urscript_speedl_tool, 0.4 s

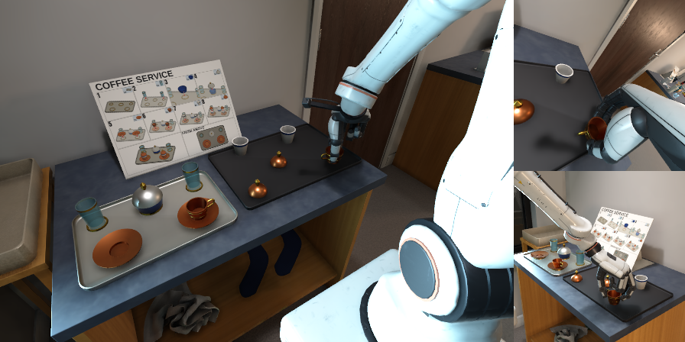R 238 485 713, 0 100 0, 28 0 96, 46, tips 21 30 176, 34 98 178, 9 98 178, -14 57 86, -30 57 78. Base. Camera 1348, -1 62 78, 100 2 0

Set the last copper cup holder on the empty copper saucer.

speedl(in_tool([0.048, -0.107, -0.017, 0.00, 0.00, -0.50]), a=5)
rq_move(197)
set_thumb([0.000, 0.000, 0.000])
set_index([0.000, 0.000, 0.000])
set_middle([0.000, 0.000, 0.000])
set_ring([-0.002, 0.003, -0.011])
set_little([-0.003, 0.004, -0.011])
set_base([0.000, 0.000, 0.000])
